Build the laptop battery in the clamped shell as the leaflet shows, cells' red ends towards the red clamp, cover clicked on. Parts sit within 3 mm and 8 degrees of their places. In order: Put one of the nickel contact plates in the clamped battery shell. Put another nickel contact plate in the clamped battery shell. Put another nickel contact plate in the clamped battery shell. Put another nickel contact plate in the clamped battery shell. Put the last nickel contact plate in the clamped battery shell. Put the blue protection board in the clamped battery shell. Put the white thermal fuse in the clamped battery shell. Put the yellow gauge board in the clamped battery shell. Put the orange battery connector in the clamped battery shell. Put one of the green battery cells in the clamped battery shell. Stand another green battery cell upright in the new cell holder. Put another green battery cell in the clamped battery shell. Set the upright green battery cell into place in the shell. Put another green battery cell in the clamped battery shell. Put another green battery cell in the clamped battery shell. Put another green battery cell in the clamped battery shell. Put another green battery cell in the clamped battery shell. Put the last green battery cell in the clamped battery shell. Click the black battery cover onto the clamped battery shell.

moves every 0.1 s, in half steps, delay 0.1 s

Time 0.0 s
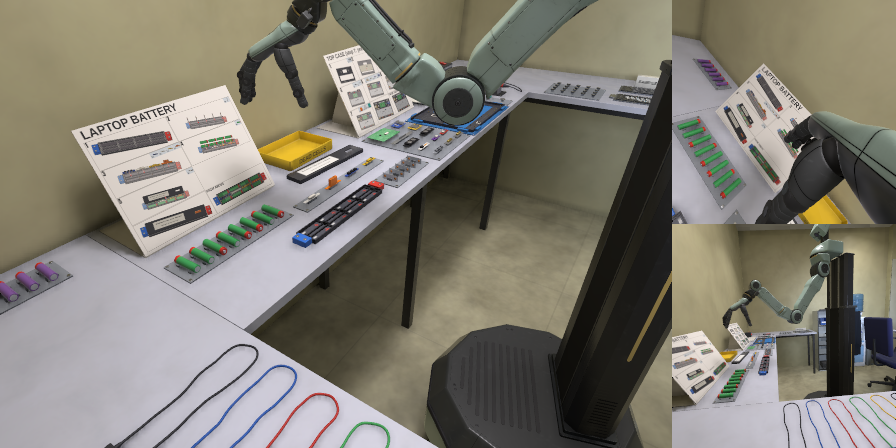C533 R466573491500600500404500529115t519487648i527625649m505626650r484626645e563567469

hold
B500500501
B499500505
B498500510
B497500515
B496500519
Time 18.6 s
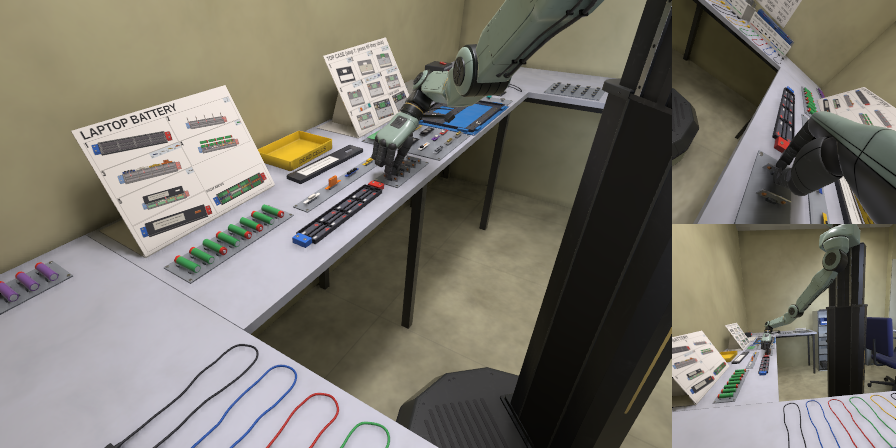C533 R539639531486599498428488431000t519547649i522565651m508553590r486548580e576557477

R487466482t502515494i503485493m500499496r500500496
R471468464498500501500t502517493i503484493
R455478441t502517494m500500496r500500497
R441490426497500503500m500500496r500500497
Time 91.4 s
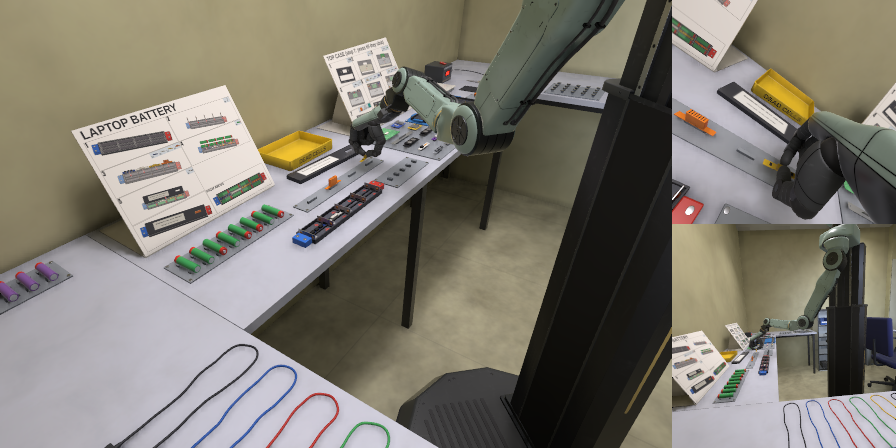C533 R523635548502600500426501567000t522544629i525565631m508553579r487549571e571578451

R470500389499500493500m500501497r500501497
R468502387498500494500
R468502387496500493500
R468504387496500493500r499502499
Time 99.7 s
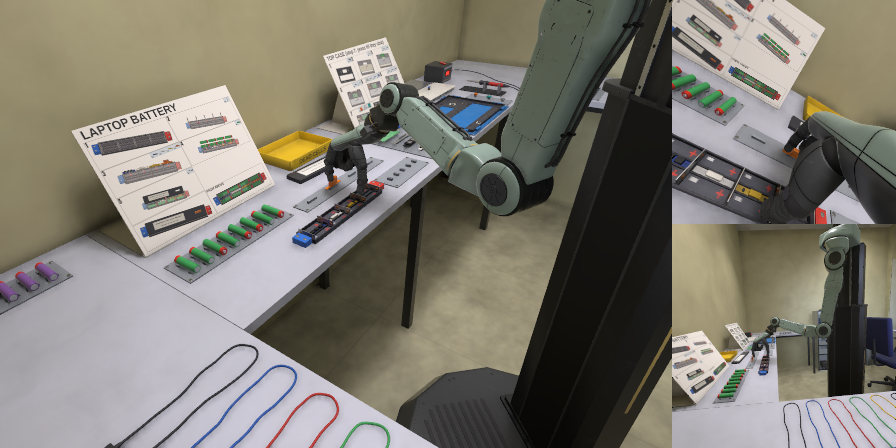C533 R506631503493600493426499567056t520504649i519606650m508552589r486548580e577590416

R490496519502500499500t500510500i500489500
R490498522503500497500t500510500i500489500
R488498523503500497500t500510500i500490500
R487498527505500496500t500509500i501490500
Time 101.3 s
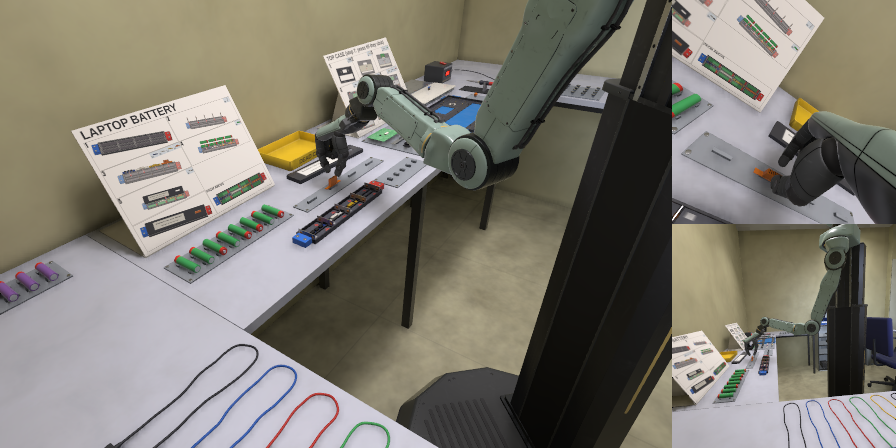C533 R498631521500600500426500567007t519537648i521573649m508553589r486548579e567585431

R500506500r500500501
hold
hold
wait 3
R502510499
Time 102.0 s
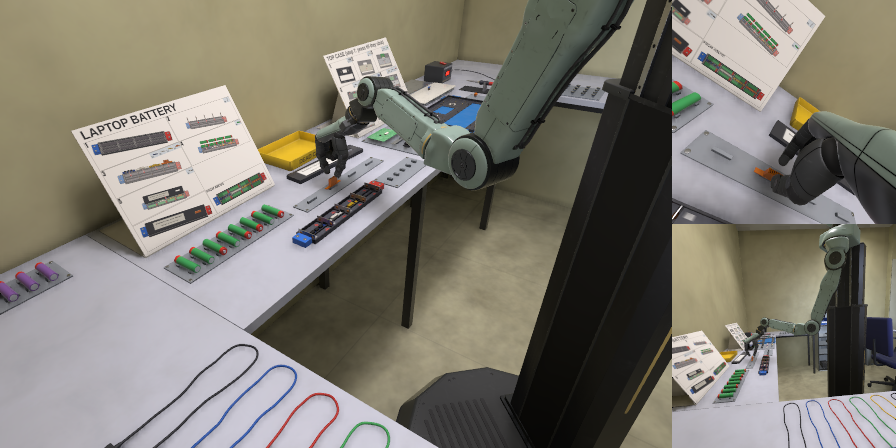C533 R498632521500600500426500567007t520538648i521575650m508553590r486548580e567585431

R502520499500502497500
R502520499
R500516500500500500500
R500512500
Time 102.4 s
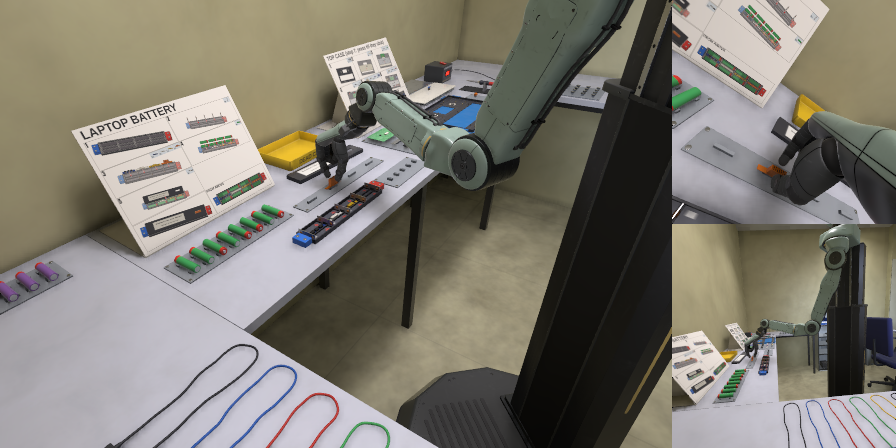C533 R498635521501600500426501568007t520538648i521575650m508553590r486548580e567585431

R500508500
hold
hold
hold
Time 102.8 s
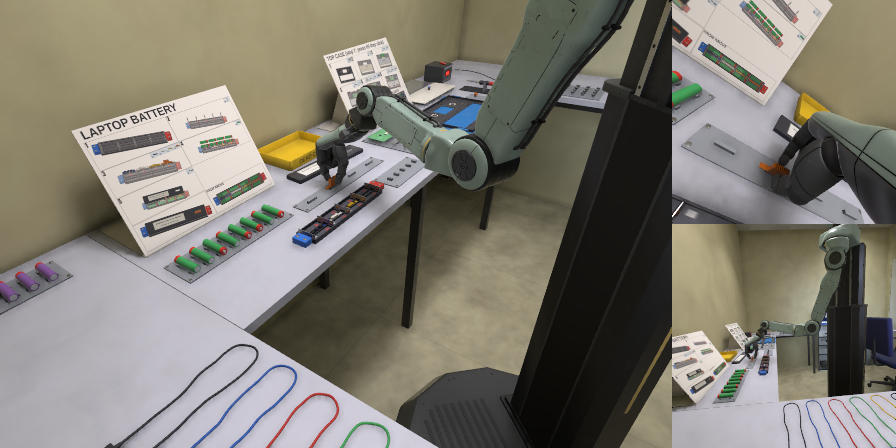C533 R498637521501600500426501568007t520538648i521575650m508553590r486548580e567585431

Rt500502500i500497500
Rt500504500i501496500
Ri501495500
Rt499503500i500495500
Rt500503500i500496500
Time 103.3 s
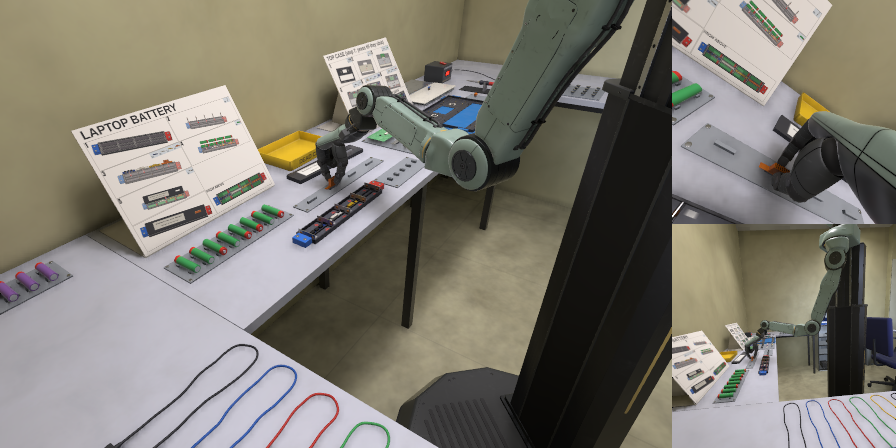C533 R498637521501600500426500568001t520541648i522570650m508553590r486548580e567585431

Rt500503500i500495500
Rt500499500i500499500
Rt500504499i501494498m500500498r500500499
Rt501510497i502489496m500499496r500500496
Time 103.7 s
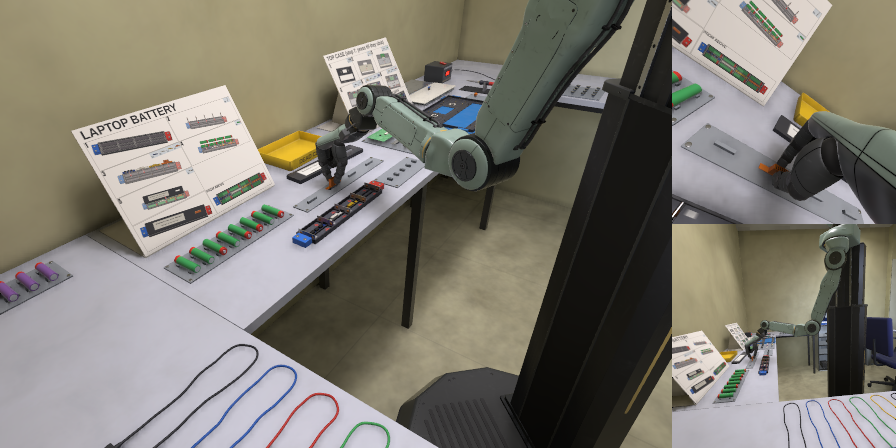C533 R498637521501600500426500568000t519542649i522568651m508553590r486548580e567585431

Rt502515495i503486495
R502494499i502487495m500500496r500500496
R502480499t502515496i502486495m500500496r500500497
R510474494500500497500m500500496r500500497
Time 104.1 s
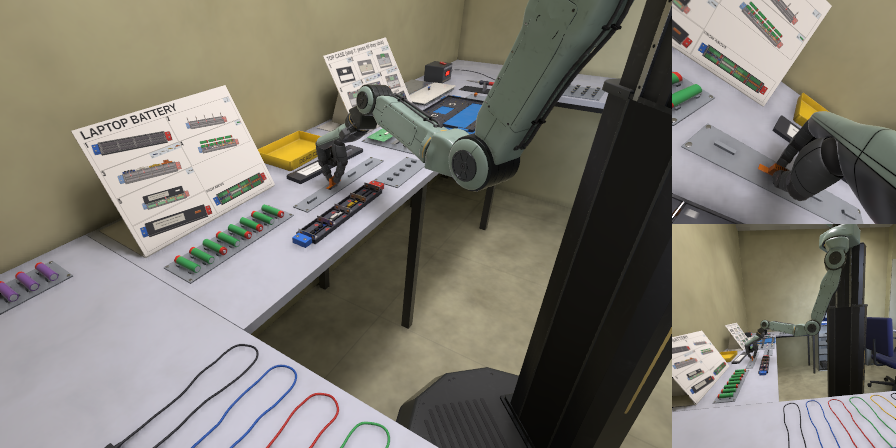C533 R498636521501600500426500568000t519544648i522566650m508552585r486548575e567586431

R522476486499500496500m500500496r500501497
R538484477499500493500m500500496r500501497
R553490470499500490500
R562498462498500489500t502513495m500500496r500501497
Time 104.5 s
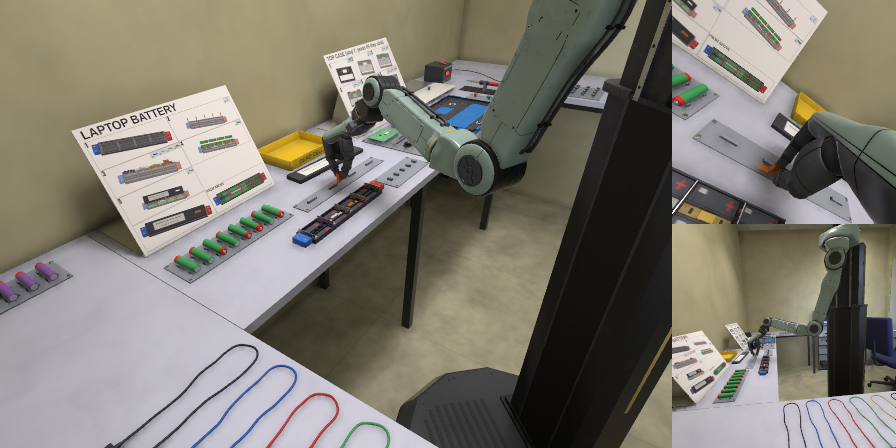C533 R505632518505600500426503568000t519544648i522567650m508552580r486549571e570587428

R564502461498500489500
R555506468499500490500
R535512480499500493500m500502499r500501498
R518514490
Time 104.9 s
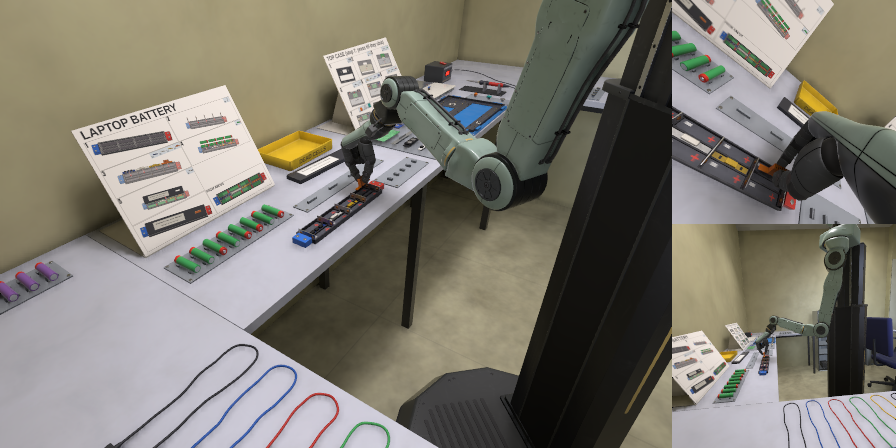C533 R518632510512599500427509568000t519544648i522566650m508552577r486550569e575589419

R507510496
R502506499499500498500
hold
hold
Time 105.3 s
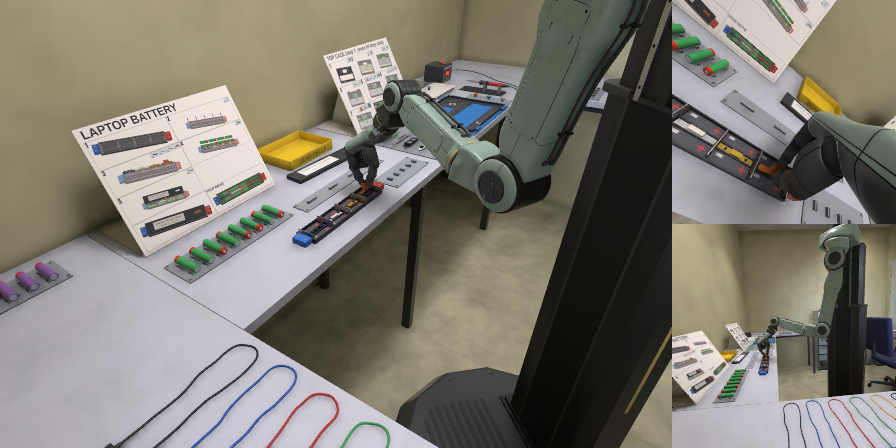C533 R520634509513599499427510568000t519544648i522566650m508554576r486551567e577590418

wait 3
R500506500507504505500
R500514500509508508500
R500514500505504506500
R500512500503502503500
